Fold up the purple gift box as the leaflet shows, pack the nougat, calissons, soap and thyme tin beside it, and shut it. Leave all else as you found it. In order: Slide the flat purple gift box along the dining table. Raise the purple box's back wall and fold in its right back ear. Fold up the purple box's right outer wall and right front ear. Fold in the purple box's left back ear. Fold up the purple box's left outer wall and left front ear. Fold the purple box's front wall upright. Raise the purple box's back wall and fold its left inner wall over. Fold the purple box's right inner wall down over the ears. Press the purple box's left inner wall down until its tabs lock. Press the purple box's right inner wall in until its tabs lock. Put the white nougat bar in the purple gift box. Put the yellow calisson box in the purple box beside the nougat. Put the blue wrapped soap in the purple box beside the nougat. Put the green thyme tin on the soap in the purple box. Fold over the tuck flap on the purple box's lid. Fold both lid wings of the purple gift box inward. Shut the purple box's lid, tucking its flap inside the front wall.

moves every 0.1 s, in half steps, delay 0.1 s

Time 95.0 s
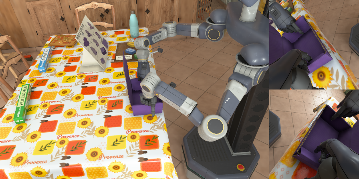C538 R504691515499597525502525403050t515502624i515591625m505543578r490539568l479540560e547643587 L507690450499598481509481402049t515497624i515410625m506457574r490460566l479461559e562661388

R498478512m501500497r500501499 Lm500497504
R498494510m501501497
R498502508
R498502508i500498500r500501499
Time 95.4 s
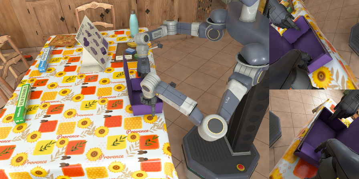C538 R504688517499597524502524403051t515502624i515593625m506543574r490540567l479540560e548642589 L507691450499598481509481402049t515497624i515410625m506457574r490460566l479461559e562661388

R498502508500500500500i500497500
R498504510i500496500
R496504510i500495500
R498502508i500494501
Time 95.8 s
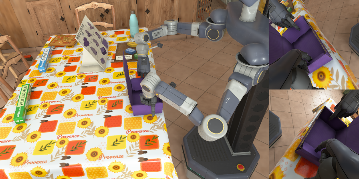C538 R504688519499597524502524403051t515502624i515594625m506544574r490540566l479540560e549643590 L507691450499598481509481402049t515497624i515410625m507457574r490460566l479461559e562661388

R498502508 Lm499497505
R498502510i501493501
R498502510
R498502510i501492501
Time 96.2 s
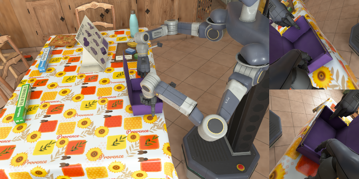C538 R504688521499597524502524403051t515502624i515593625m506544574r490540566l479540560e550643591 L507690450499598481509481402049t515497624i515410625m506457574r490460566l479461559e562661388

R498502510i500492501
R498504510i500491501
R498512508
R498522504e502502502
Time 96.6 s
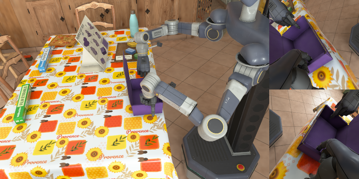C538 R504689522499597523502523403050t515502624i515591625m506544574r490540566l479540560e551644592 L507690450499598481509481402049t515497624i515410625m506457574r490460566l479461559e562661388

R498530504i500492500 L500536492
R498536506 Lm500497504
R500536508
Ri500498500m499501503
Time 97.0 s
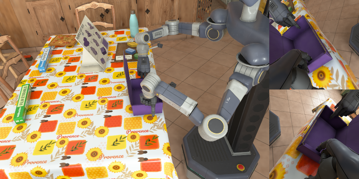C538 R504690521497598521502521402047t515502624i515587625m507543572r490540566l479540560e551645593 L507690450499598481510481402049t515497624i515409625m506456574r490460566l479461559e562661388

Lm500498504
Ri500499500m499501504
Ri500500501
R500532510i500501500
R500528510i500501500m499502504 L498532494m500499504
R500510506i500501500m499502504 L498512496
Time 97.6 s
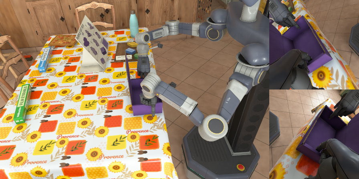C538 R504690521497598520501520402048t515502624i515588626m506543573r490540566l479540560e552645593 L507690450499598481510481402049t515497624i515409625m506456574r490460566l479461559e562661388

R500484504i500501500m500502504 L500486500m500499503
R506448500 L504448502
R514416506500502500500i500499500m501500500e498454504 L514416498498496500500m500500499
R515418546480518504500m500499498e543482547 L525426475520476504500m500501497
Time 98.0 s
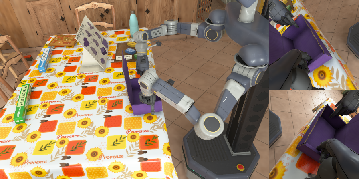C538 R504683522499597523502523403050t515502624i515591626m506545577r490540566l479540560e551639593 L507683450502597477509477403050t515497624i515408625m506455578r490460566l479461559e558655389

R506438590462536505500e588528578 L527454447542456507500
R501464612460548505500m500499498e610552579 L524472433550448509500i499509501
R497486628468560505500i498478505e620550569 L520476416550444509500i498523505
R501498634478572505500i495461510e629542559 L520476410556442509500i495539510
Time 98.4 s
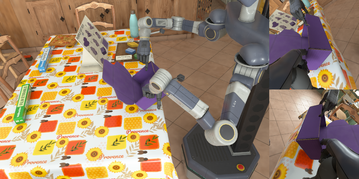C538 R506671538498600499475499403061t515503624i518613620m506544575r490540566l479540560e573646609 L513673442499600507539507408060t515497624i518387619m506456575r490460566l479461559e579669380

R514498600486572506500i499488502 L528474433558444509500i499513502
R511500558494546504500i500501500 L529484443552438497500i500499500e601576530
Ri500505500 L529492451550434485500i500494500e589566538
R498502500500502498500 L529496455551434479500e579562550
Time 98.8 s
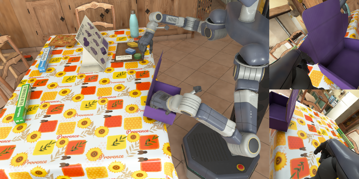C538 R507670556492599492438489422048t515502624i515588626m506543574r490540566l479540560e589650614 L518667428485589543574539446048t515497624i515413625m506456575r490460566l479461559e602686386

Ri500502500 L531496457551434479500e569558562
L535496459549434479500e558552569
L537494461549434479500e544548575
L535494461549434479500e514548588
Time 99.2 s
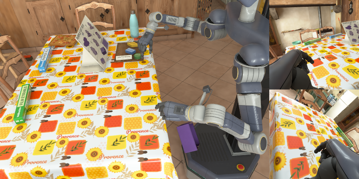C538 R506670556493599492438490423049t515502624i515590626m506543574r490540566l479540560e588650614 L524666419469572563593535506049t515497624i515410626m506456575r490460566l479461559e615698401

L533496461549434479500e490544592
L533498463551436477500e484530580
L533496465547440479500e491516554
L523498479528462487500e497506522
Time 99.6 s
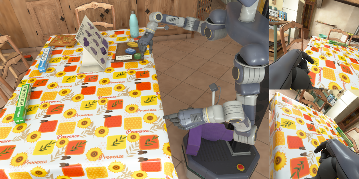C538 R506670556494599492438490422049t515502624i515591626m506543574r490540566l479540560e588650614 L531664411446553565580508560049t515497624i515410626m506456575r490460566l479461559e613706419

hold
hold
L500500500
hold
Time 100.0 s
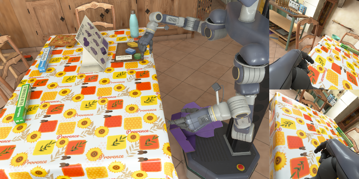C538 R506671556493599492438490422049t515502624i515591626m506543574r490540566l479540560e588650614 L532664409441550563573500569049t515497624i515410626m506456575r490460566l479461559e613706419

hold
R504500498 L502498500
L504498498
hold
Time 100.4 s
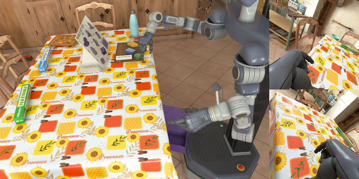C538 R507671556493599492438490422049t515502624i515591626m506543574r490540566l479540560e588650614 L532663409441550563573500568049t515497624i515410626m506456575r490460566l479461559e613706419

hold
hold
hold
Rt500499501i501502500m500500503
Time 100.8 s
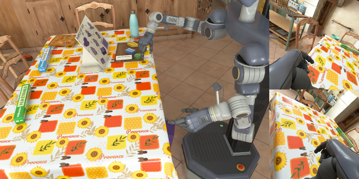C538 R507671556493599492438490422049t515502624i515591626m506543574r490540566l479540560e588650614 L532663409441550563573500568049t515497624i515410626m506456575r490460566l479461559e613706419

Rt500495501i503507500m499501518r500497509l500498503
Rt500490500i504510500m498520540r499505534l501498522
Rt501488499i505511499m498554545r496536553l497520544
Rt501491498i504508498m499553528r498564542l491555541
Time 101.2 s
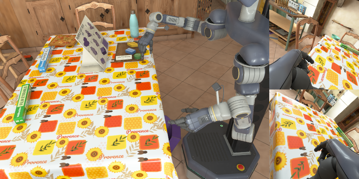C538 R507671556493599492438490422067t515494625i518600626m505553607r489540591l480536575e588650614 L532663409441550563573500568049t515497624i515410626m506456575r490460566l479461559e613706419

Ri502504499m500535508l492559519
Rm500518500r500526502l495542497
Rr500513498l500518493
Rl501508496
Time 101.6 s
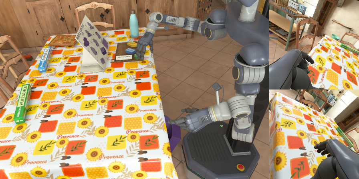C538 R507671556493599492438490422096t515488623i521605624m504603625r487600623l471600605e588650614 L532663409441550563573500568049t515497624i515410626m506456575r490460566l479461559e613706419

hold
Lt500503500i501496500m500500507r500500503l500500501
Lt500508501i503491500m498491529r500502517l501502510
Lt500512500i505487499m498464546r498482545l500494534
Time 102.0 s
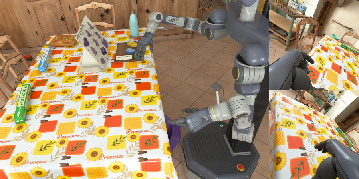C538 R507671556493599492438490422096t515488623i521606624m504606625r487607621l472605602e588650614 L532663409441550563573500568052t515499624i515407626m506457580r490461569l479462560e613706419

Lt500511498i505492499m498441538r498450551l495465547
Lt500507498i503495499m500449518r498439533l492436530
Lm500475502r500457509l493449509
Lm500491500r500478499l499473495
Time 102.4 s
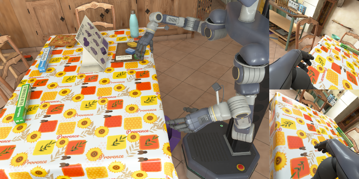C538 R507671556493599492438490422096t515488623i521606624m504606625r487607621l472605602e588650614 L532663409441550563573500568096t515511623i521395624m504399625r488408624l473414609e613706419

Lr500489498l500489495
Lr500494499l500493496
hold
Ll500499500
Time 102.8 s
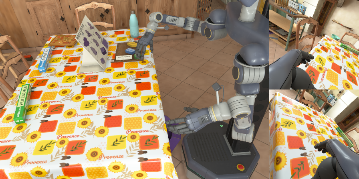C538 R507671556493599492438490422096t515488623i521606624m504606625r487607621l472605602e588650614 L532663409441550563573500568096t515512623i521394624m504394625r488393622l472397602e613706419

Ll500499500 B499499500
B491493500
B479484500
B468476499
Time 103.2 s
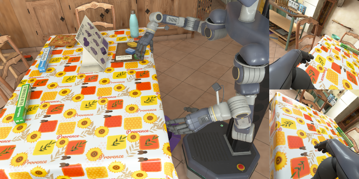C538 R508671557494600492438490422096t515488623i521606624m504606625r487607621l472605602e593650618 L534664410441550564573499568096t515512623i521394624m504394625r488393622l472395602e617706422

B463471499
B464472499
B471478500
B483487500
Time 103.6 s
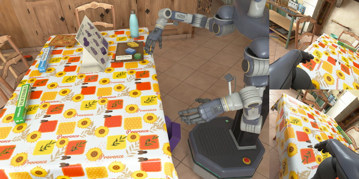C538 R526670572493599492438489423096t515488623i521606624m504606625r487607621l472605602e608650630 L551663424441550563573501568096t515512623i521394624m504394625r488393622l472395602e632706434

hold
hold
hold
hold
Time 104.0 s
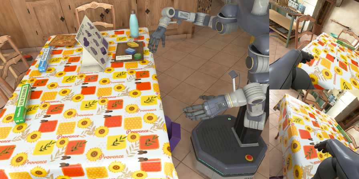C538 R527671572494599492438490423096t515488623i521606624m504606625r487607621l472605602e609650631 L552664425441550563573500568096t515512623i521394624m504394625r488393622l472395602e633706435

hold
hold
hold
hold
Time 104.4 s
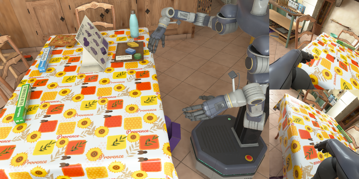C538 R527671573493599492438489423096t515488623i521606624m504606625r487607621l472605602e609650631 L553663426441550563573500568096t515512623i521394624m504394625r488393622l472395602e633706435

hold
hold
R541502463504520494500t500513501i500493501m500493500r500492500l500495503
R578508426508542488500t500517501i500488501m500488500r500488500l500491505
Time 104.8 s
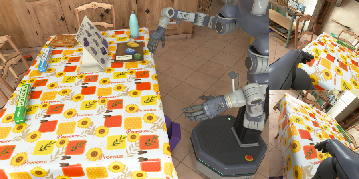C538 R528671572494600492436490424096t515488623i521605624m504606625r487607622l472604602e610649632 L552663426441550563573500568096t515512623i521394624m504394625r488393622l472395602e633706435

R588516414508548488500t499515501i500487501m500488500r500488500l500491504
R580524418508548488500t499513500i500489500m500488500r500488500l501490504
R568530425508550486500t500507500i500489500m500488500r500488500l501492503e444446493
R556534431506550486500t500506500i500490500m500488500r500488500l500490502e415450476
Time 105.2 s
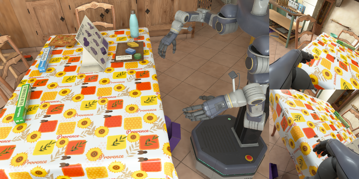C538 R546675554502600501413502451066t515509624i521588626m504590625r487590622l472592608e606639632 L553663426441550563573500568096t515512623i521394624m504394625r488393622l472395602e633706435

R543540439502548488500t500505500i500496500m500495500r500495500l500493501e403468462 Le500500500
R535544445498546490500i500496500m500495500r500496500
R529554451496544490500i500498500m500499500l500497500
R527566455494542490500t501514498i500491499m500495499
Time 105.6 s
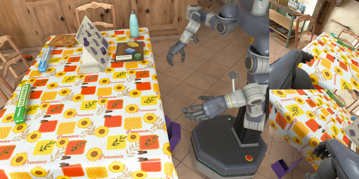C538 R556685541511599500402511485051t515514624i521581626m504580625r487581622l473583610e585636622 L552663426441550563573500568096t515512623i521394624m504394625r488393622l472395602e633706435

R523578458494542490500t500505500i500497500m500498500r500499500
R519588460494544492500t500497500i500501500m500499500e441560437
R515596464494544492500e459568441
R511594472496540492500m500501500e477570451
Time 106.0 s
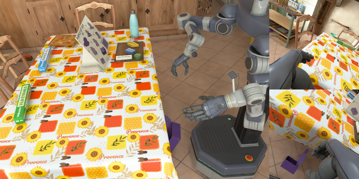C538 R560704532516598491403518517045t515518624i521578625m504578625r487580622l472581610e572649609 L552663426441550563573500568096t515512623i521394624m504394625r488393622l472395602e633706435

R506558486498524496500
R504518496
hold
hold
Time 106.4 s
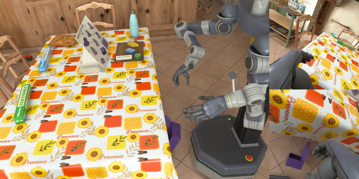C538 R561714529517598487407521531049t515515624i521579625m504579625r487580622l472581610e571655605 L552663426441550563573500568096t515512623i521394624m504394625r488393622l472395602e634706436

hold
hold
R500498500
R498498500
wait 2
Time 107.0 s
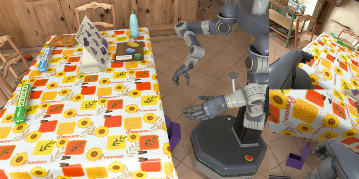C538 R561714529517598487407521530049t515515624i521579625m504579625r487580622l472581610e571655605 L552663426441550563573500568096t515512623i521394624m504394625r488393622l472395602e634706436

hold
L502500500
R502504502e500506502 L502504500e500506498
R502512502e500514502 L502512500e500514496
R502518500e500520500 L502518502e500520496
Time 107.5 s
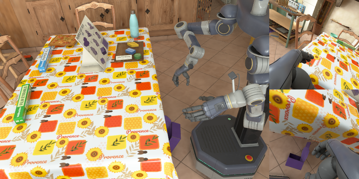C538 R561715529517598487407521530049t515515624i521579625m504579625r487580622l472581610e571656605 L553665425441550563573500568096t515512623i521394624m504394625r488393622l472395602e634707436

R502524500e500524500 L502524502e500526498
R502530500e500530500 L502530500e498532498
R502536500e500538500 L502536500e498538498
R502540500e500542500 L502540500e500540500
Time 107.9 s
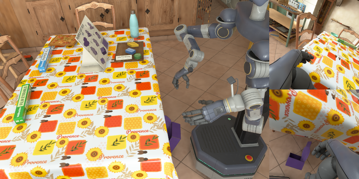C538 R561721529517598487407521530049t515515624i521579625m504579625r487580622l472581610e571661605 L553671426441550563573500568096t515512623i521394624m504394625r488393622l472395602e633712436

R502546500e502544500 L502546500e500542508
R500550500e502544500 L502548500e500544514
R500546500e502542502 L502544500e500542510
R502540500e502540502 L502540500e500540502
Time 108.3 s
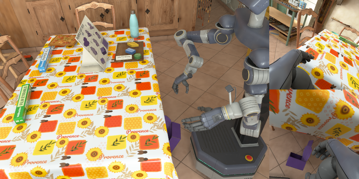C538 R561732529517598487407521530049t515515624i521579625m504579625r487580622l472581610e572671605 L553681426441550564573500568096t515512623i521394624m504394625r488393622l472395602e633722438

R502536502e500538502 L502538500e500540496
R502540502e500540502 L502540500e500542498
R502542500e500542500 L502540502e500542500
R502538500e500542500 L502538502e500540496
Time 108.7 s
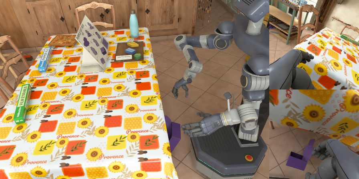C538 R561742529517598487407521530049t515515624i521579625m504579625r487580622l472581610e572682605 L553692426441550563573500568096t515512623i521394624m504394625r488393622l472395602e633733438

R500538500e500540500 L502538500e500540496
R500542500e500540500 L502540500e500540500
R502540500e500540500 L500540500e500540500
R502536500e500540500 L500538500e500540498
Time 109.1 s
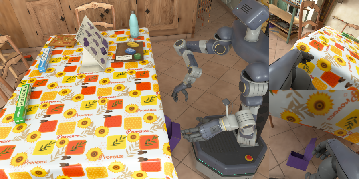C538 R561751529517598487407521530049t515515624i521579625m504579625r487580622l472581610e572691605 L553701426441550563573500568096t515512623i521394624m504394625r488393622l472395602e634742438

R502538500e500540502 L502540500e500540500
R502540500e500540502 L502540500e500540500
R500538500e500540502 L502538502e500540498
R500542500e502540500 L502540502e500540500
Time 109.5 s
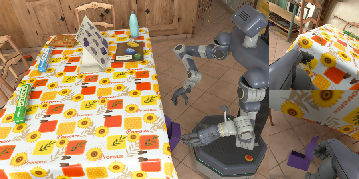C538 R561760529517598487407521530049t515515624i521579625m504579625r487580622l472581610e572700605 L553710426441550563573500568096t515512623i521394624m504394625r488393622l472395602e634751438

R502542500e500540500 L502540500e500540500
R502538500e500540502 L502538500e498540498
R500536500e500540502 L502536500e498540496
R500536502e500538502 L500536500e500540496
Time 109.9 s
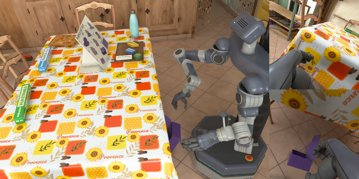C538 R561769529517598487407521530049t515515624i521579625m504579625r487580622l472581610e572710605 L553719426441550563573500568096t515512623i521394624m504394625r488393622l472395602e633760438

R502540502e502540502 L500540500e500540502
R502540500e500540500 L502540500e500540502
R500538500e500540500 L502538500e500540498
R500540500e500540500 L502538500e500540498
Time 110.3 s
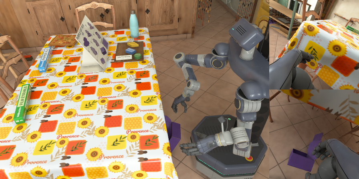C538 R561778529517598487407521530049t515515624i521579625m504579625r487580622l472581610e572718605 L553728425441550563573500568096t515512623i521394624m504394625r488393622l472395602e633769438

R502538500e500540500 L502538500e500540498
R502538500e500540500 L502538500e500540500
R500540500e500540500 L502540500e500540502
R500542500e500540500 L500540502e500540502
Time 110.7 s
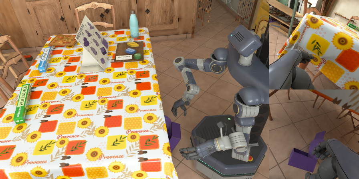C538 R561787529517598487407521530049t515515624i521579625m504579625r487580622l472581610e572727605 L553737425441550563573500568096t515512623i521394624m504394625r488393622l472395602e633778438

R502540500e500540500 L500538502e500540500
R502536500e500538500 L502536500e500538498
R502534500e500538500 L502536500e500538496
R500536500e500538500 L502538500e500540498
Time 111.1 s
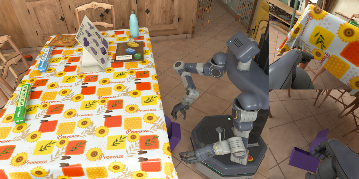C538 R561796529517598487407521530049t515515624i521579625m504579625r487580622l472581610e572736605 L553745426441550563573500568096t515512623i521394624m504394625r488393622l472395602e634787438

R500540500e500540500 L502540500e500540500
R500542500e500540500 L500540500e500540500
R502538500e500540502 L500538500e500540498
R502538500e500540502 L502538500e500540498
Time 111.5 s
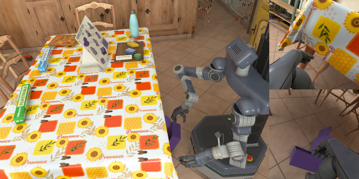C538 R561805529517598487407521530049t515515624i521579625m504579625r487580622l472581610e572745605 L553754425441550563573500568096t515512623i521394624m504394625r488393622l472395602e634796438

R500536500e500538502 L502536500e500540494
R500532500e500536502 L500530500e498538486
R500526500e498532500 L500524502e498532484
R500518500e500524500 L502518502e500524492
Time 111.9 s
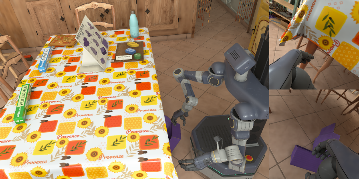C538 R561811529517598487407521530049t515515624i521579625m504579625r487580622l472581610e572751605 L552761425441550563573500568096t515512623i521394624m504394625r488393622l472395602e633802436

R502512500e500514500 L502512500e500514500
L502506500e500506502
hold
hold
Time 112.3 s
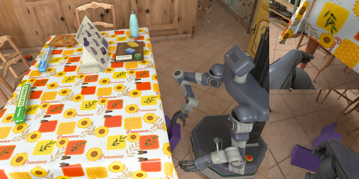C538 R561813529517598487407521530049t515515624i521579625m504579625r487580622l472581610e571755605 L553763426441550563573500568096t515512623i521394624m504394625r488393622l472395602e633806435

R496504500
R476522503498500496500
R456540507496500492500
R456546507494500490500 L500500500
R464544505494500488500e510508508
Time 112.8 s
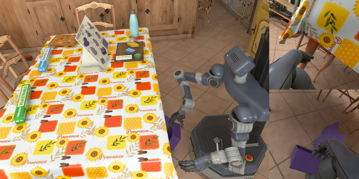C538 R555819529522597485408525530049t515515624i521579625m504579625r487580622l472581610e574757607 L553763426441550563573500568096t515512623i521394624m504394625r488393622l472395602e633806435

R472542505494500486500e506506504
R478540506494500482500
R484536504492498480500
R488528504491498476500
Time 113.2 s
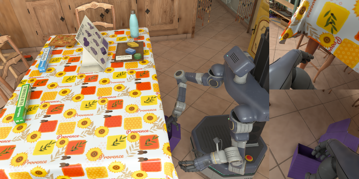C538 R549829530534592481412538528049t515515624i521579625m504579625r487580622l472581610e575759608 L553763426441550563573500568096t515512623i521394624m504394625r488393622l472395602e633806435

R492518506489498470500
R494514504489498466500
R496512502487498464500
R498510502487496464500
